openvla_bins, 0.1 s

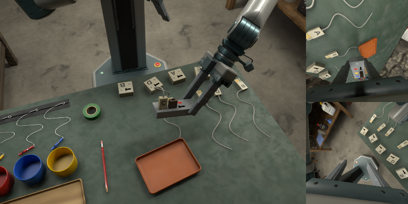R 64 -318 840, 27 17 95, -48 88 -2, 80. L 114 10 800, -53 77 34, 27 54 -80, 54. Camera 770, -1 -59 -81

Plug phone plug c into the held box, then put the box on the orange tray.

128 128 128 128 128 128 159 125 140 122 138 122 120 88
